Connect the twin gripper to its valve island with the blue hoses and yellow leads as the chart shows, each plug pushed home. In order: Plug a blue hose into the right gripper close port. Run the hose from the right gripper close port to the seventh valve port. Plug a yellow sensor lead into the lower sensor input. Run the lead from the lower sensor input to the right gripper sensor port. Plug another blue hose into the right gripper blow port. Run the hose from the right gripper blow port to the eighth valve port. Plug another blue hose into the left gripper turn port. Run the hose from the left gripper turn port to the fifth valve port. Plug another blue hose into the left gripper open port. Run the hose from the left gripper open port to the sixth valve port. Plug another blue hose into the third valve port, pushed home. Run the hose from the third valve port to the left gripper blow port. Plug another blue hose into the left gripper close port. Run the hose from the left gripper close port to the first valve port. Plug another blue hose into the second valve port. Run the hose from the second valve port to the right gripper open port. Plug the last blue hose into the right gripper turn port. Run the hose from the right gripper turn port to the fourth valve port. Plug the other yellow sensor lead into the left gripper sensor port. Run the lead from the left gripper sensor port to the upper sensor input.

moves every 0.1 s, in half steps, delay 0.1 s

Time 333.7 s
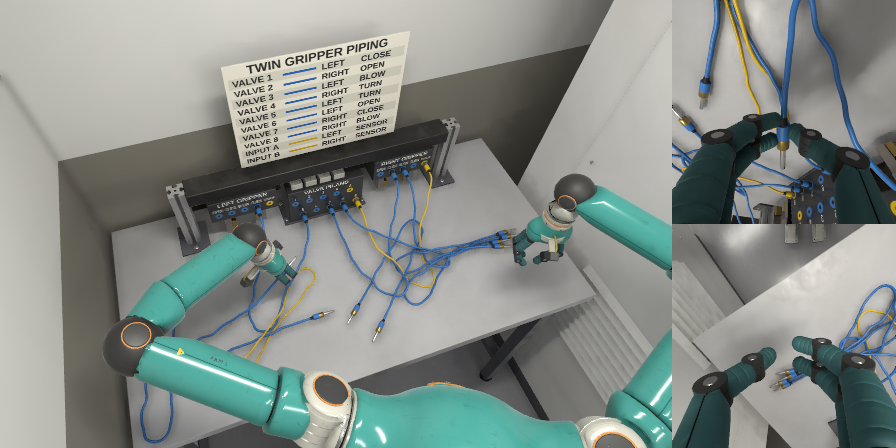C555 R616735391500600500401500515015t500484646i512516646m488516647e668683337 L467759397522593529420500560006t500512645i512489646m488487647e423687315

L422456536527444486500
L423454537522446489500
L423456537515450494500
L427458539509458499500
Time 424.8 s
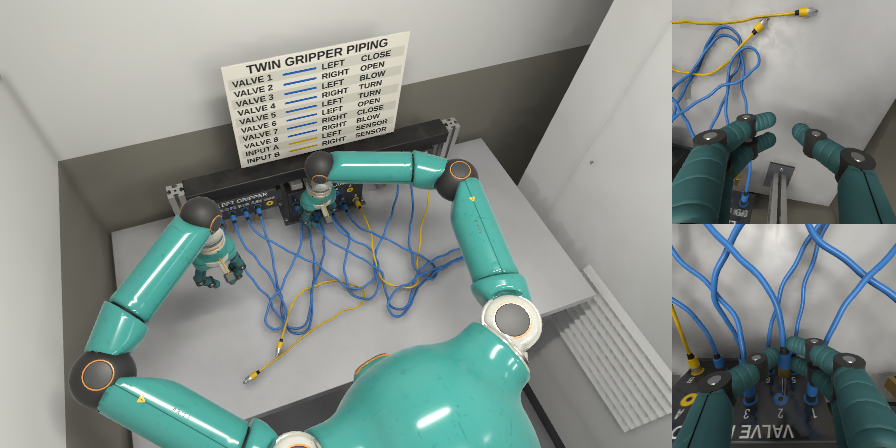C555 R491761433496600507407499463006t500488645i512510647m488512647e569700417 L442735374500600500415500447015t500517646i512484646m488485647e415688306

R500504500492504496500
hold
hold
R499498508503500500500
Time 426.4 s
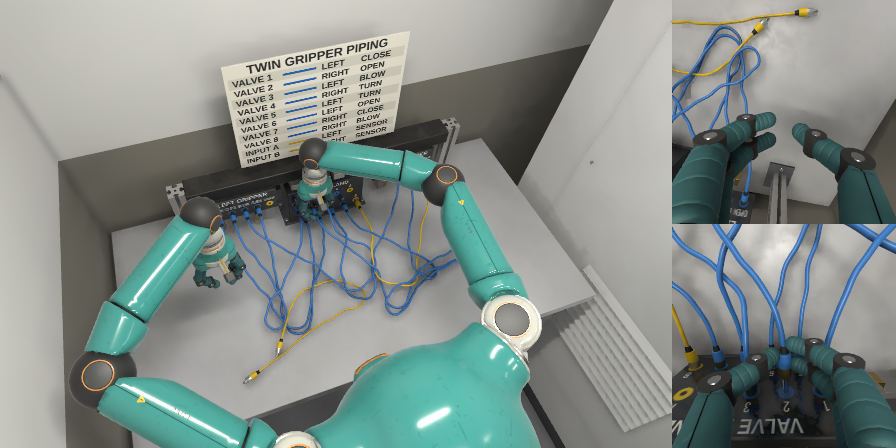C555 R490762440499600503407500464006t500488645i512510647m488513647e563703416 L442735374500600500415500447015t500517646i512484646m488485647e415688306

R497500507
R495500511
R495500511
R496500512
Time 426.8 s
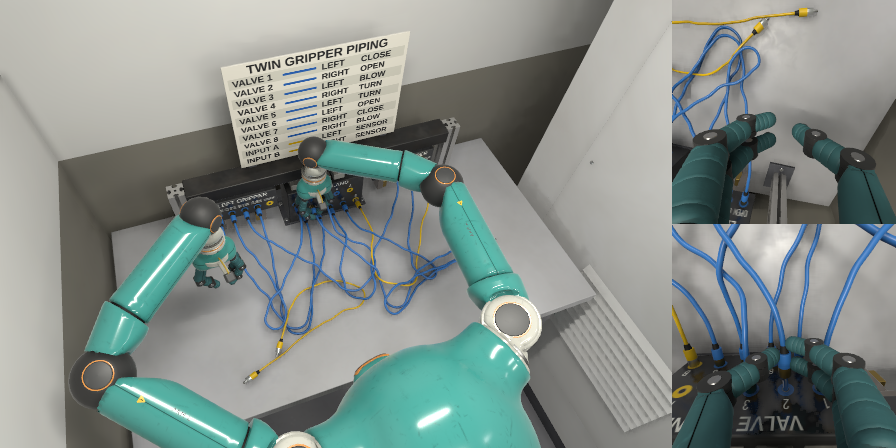C555 R490762441499600503407500464006t500488645i512510647m488512647e562703416 L442735374500600500415500447015t500517646i512484646m488485647e415688306

R495500513
R493502515
R495502511
hold
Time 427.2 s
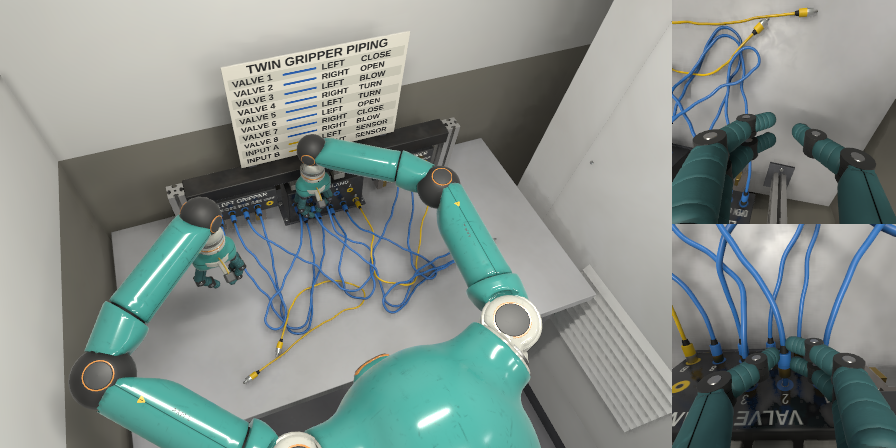C555 R489762443499600503407500464006t500488645i512510647m488512647e560704415 L442735374500600500415500447015t500517646i512484646m488485647e415688306

hold
R496502512t500518491i500487494m500485494
R496502518t500526485i500480490m500479490
R493502522501502502500t500527484i500479489m500478489
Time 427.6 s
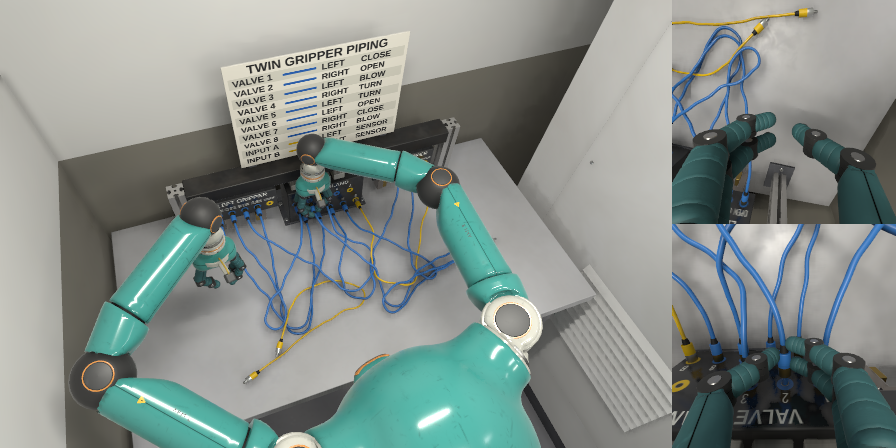C555 R489762443499600503407500464006t500488645i512510647m488512647e560704415 L442735374500600500415500447015t500517646i512484646m488485647e415688306

R493502525
R491502526
R491502526
hold
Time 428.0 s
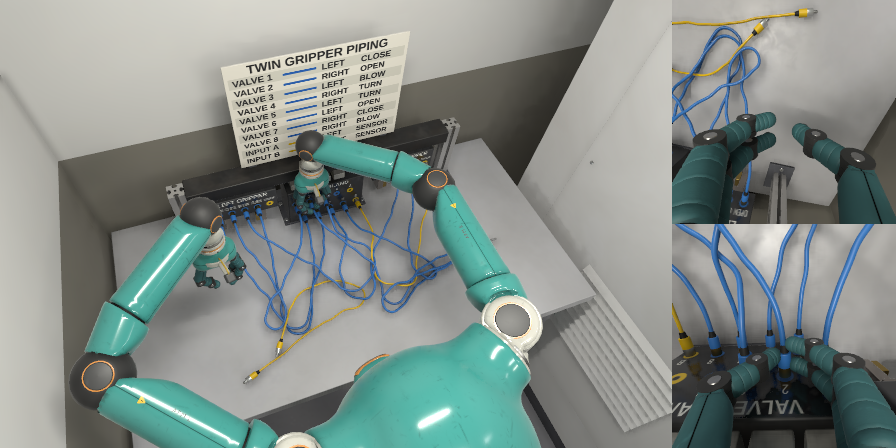C555 R488762446499600502407500464005t500488645i512509646m488512647e557705414 L442735374500600500415500447015t500517646i512484646m488485647e415688306

hold
hold
R499502508t500526485e506490501
R503500500t500520490i500486493m500484493
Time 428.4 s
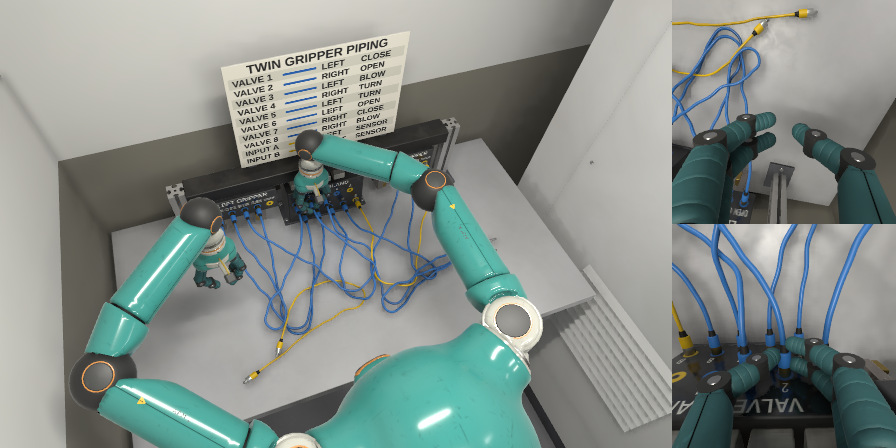C555 R488762446499600502407500464005t500488645i512509646m488512647e556705414 L442735374500600500415500447015t500517646i512484646m488485647e415688306

R502500499t500506497i500497497m500495497
Rt500496501i500505500m500502500
R500498500t500495501i500506501m500503500
R502494496t500495501i500506501
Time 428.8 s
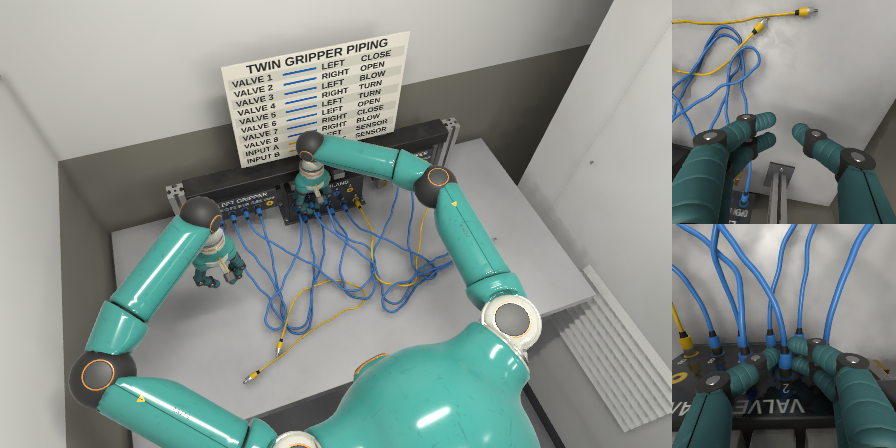C555 R488761446499600503406500465011t500486645i512513646m488515647e558703415 L442735374500600500415500447015t500517646i512484646m488485647e415688306

R506484481i500503501
R517472468t500499500i500501500
R538458471500508500500
R562452480497518500500t500505500i500495500m500495500
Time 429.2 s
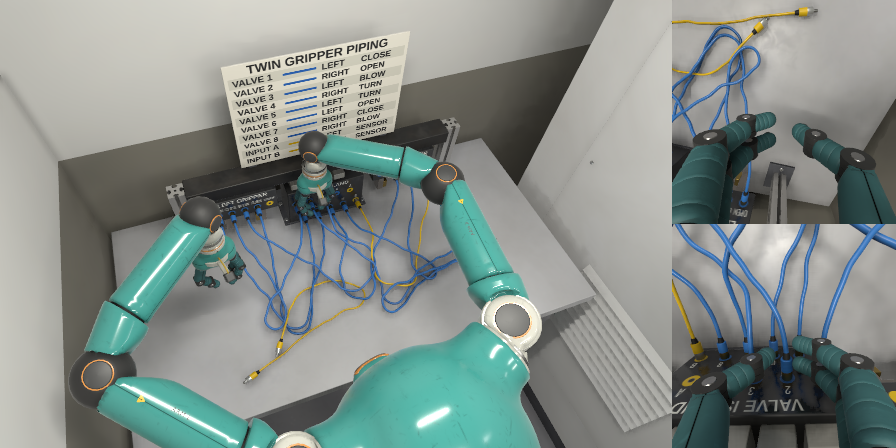C555 R491757441499600503406500465016t500483646i512516647m488516647e562701416 L442735374500600500415500447015t500517646i512484646m488485647e415688306

R589462498497528500500i500494500
R610480513499538498500t500505500m500494500e602478509
R619488511499544498500t500507497i500494498m500494498e612482502
R620488500497548500500t500501499i500499499m500499499e614486495
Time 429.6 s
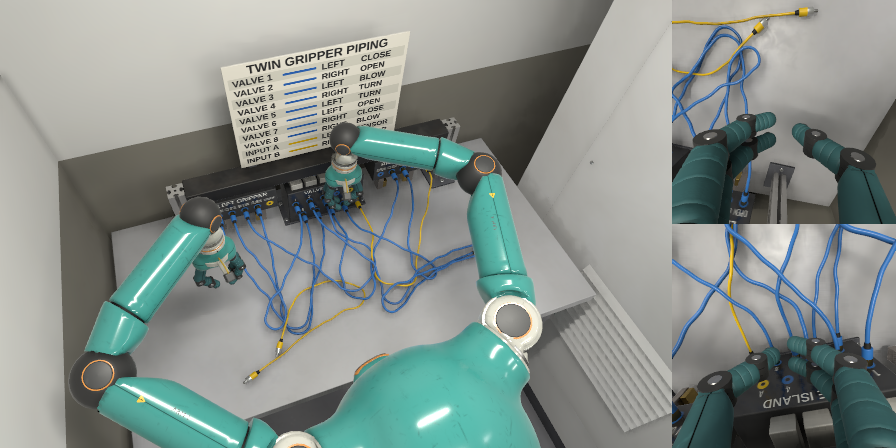C555 R515750442499600503400500493003t500489645i512510647m488510647e587695418 L442736374500600500415500447015t500517646i512484646m488485647e415688306

R619490491497548500500t500500501i500499500m500499500e612488485
R618490487499550498500i500501501m500501501e610486476
R617498485499552498500t500500501
R617502485497556500500
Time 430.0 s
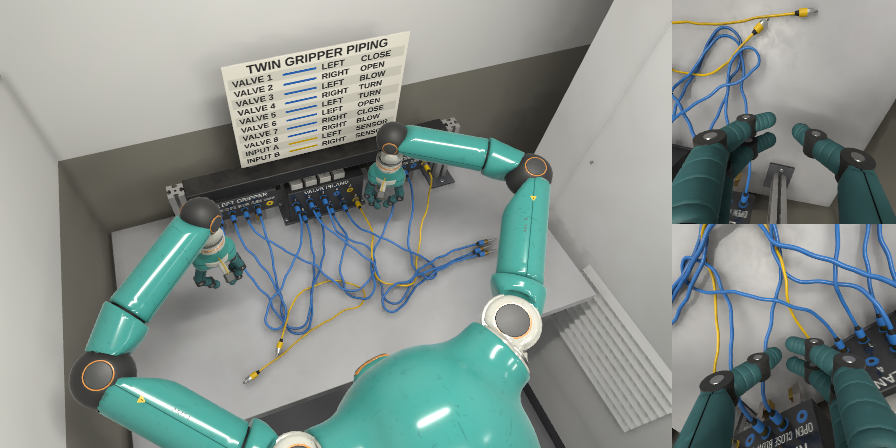C555 R540748439500600503405499530003t500489646i512510647m488510647e611692413 L442735374500600500415500447015t500517646i512484646m488485647e415688306

R620518486497556500500
R616524487499554498500
R613532486499552498500
R613538486498552501500
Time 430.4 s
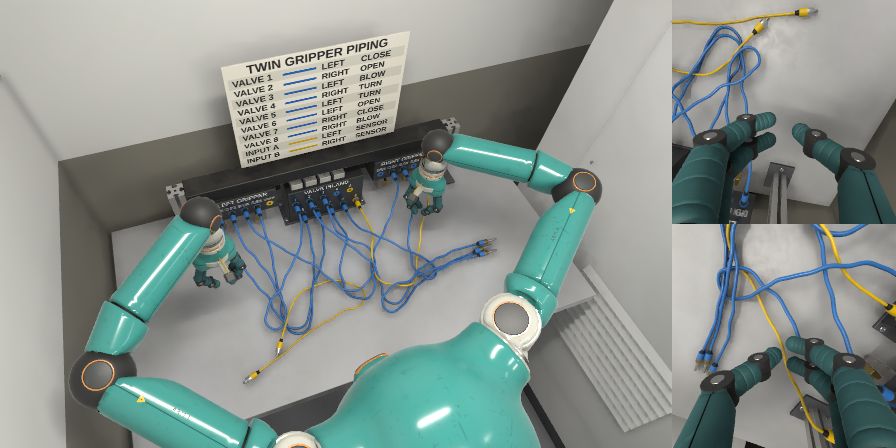C555 R563752436501600502422500562003t500489646i512510647m488510647e628692405 L442735374500600500415500447015t500517646i512484646m488485647e415688306

R613538486498550501500
R613538486497548500500
R611542487499544498500
R606546486500538500500t500496500i500503500m500504500e550500432
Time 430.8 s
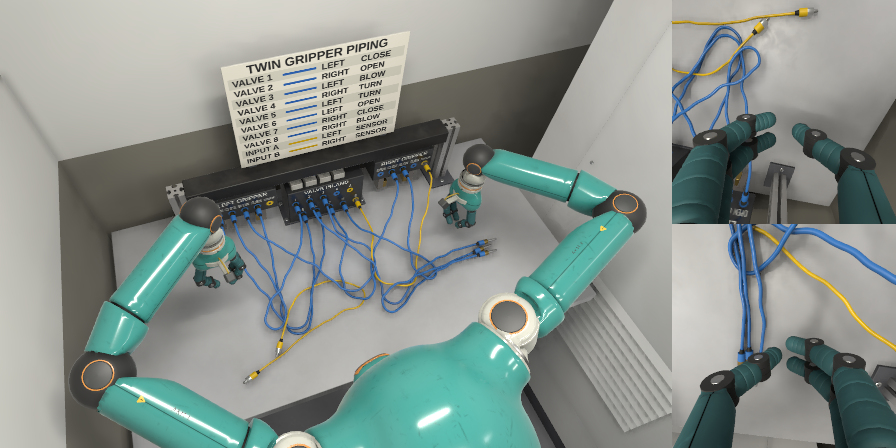C555 R590762433500600500453500588003t500489646i512510647m488510647e648691386 L442735374500600500415500447015t500517646i512484646m488485647e415688306

R591552490500532500500t500488500i500511500m500511500
R569554493500524500500t500489500
R545552495500514500500
R522542497500506500500
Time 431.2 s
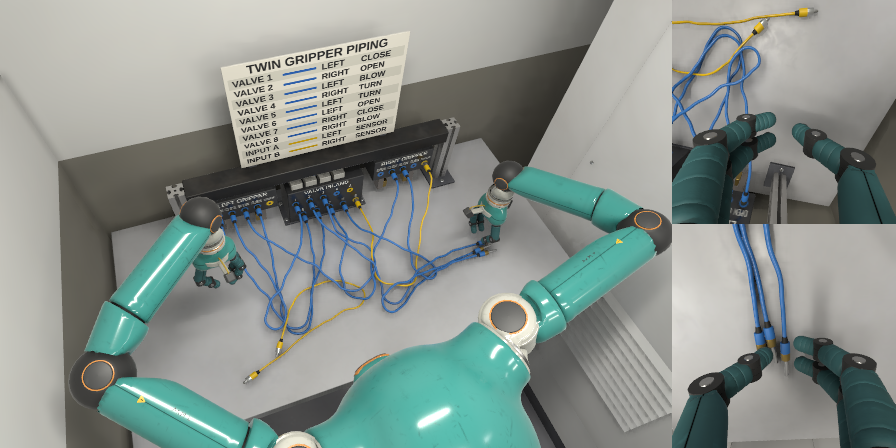C555 R605772431500600500470500595022t500479646i512519647m488519647e653692378 L442735374500600500415500447015t500517646i512484646m488485647e415688306

R507524500
R500508500m500501500
hold
hold
R498506504t500505500i500495500m500495500
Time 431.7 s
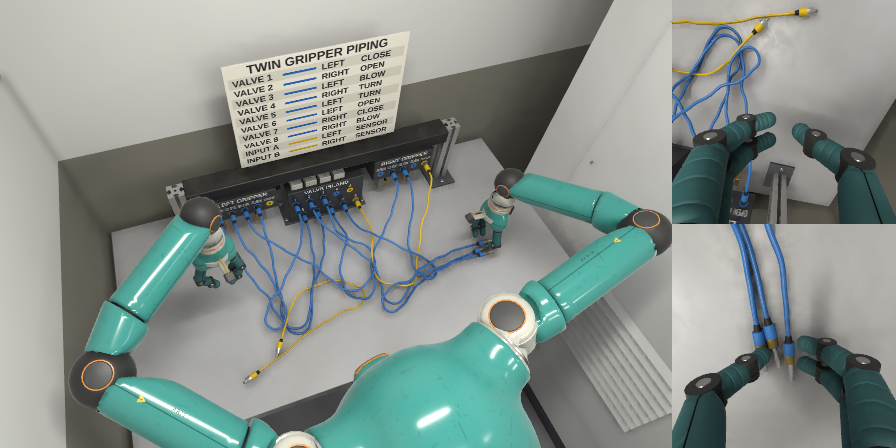C555 R607776431500600500471500596026t500478646i512521647m488521647e653692378 L442735374500600500415500447015t500517646i512484646m488485647e415688306

R496512508500496500500t500506500
R497510507t500506500i500494500m500495500
Rt500506500i500494500m500495500
Rt500506500i500494500m500495500
